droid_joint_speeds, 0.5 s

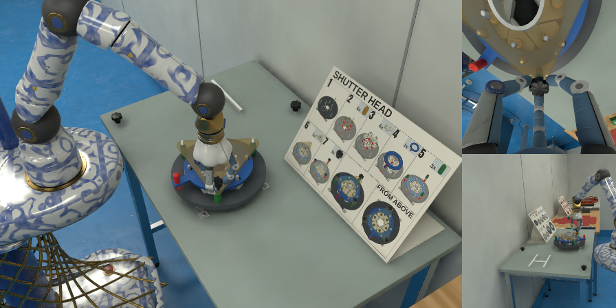R joints 26 23 -3 107 2 50 28, 445 -210 116, 0 0 -100, 53 -85 0, 27, tips 0 -21 146, 19 11 146, -19 11 146. Torso joints 534. Base. Camera 278 -1025 994, 18 70 -69, 96 -29 -4

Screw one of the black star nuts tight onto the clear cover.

[-0.40, 0.03, -0.49, 0.00, 0.26, 0.02, 2.01, 0.91, 0.000, 0.000, 0.000, 0.000, 0.000, 0.000, 0.000, 0.000, 0.000, 0.000, 0.000, 0.000, 0.000]
